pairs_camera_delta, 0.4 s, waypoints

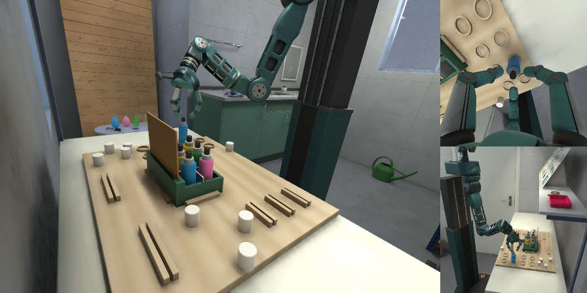R -136 -122 750, -13 94 31, 41 -24 88, 43, tips 0 -30 152, 25 15 152, -26 15 153. Base. Camera 1158, 8 -93 -35

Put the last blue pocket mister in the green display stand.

position x=-4 y=+47 z=+16 rotation rx=+0.1 ry=+0.0 rz=+0.1 grip=-1 thumb thumb_x=+0 thumb_y=+1 thumb_z=+0 index index_x=-1 index_y=+0 index_z=+0 middle middle_x=+0 middle_y=+0 middle_z=+0
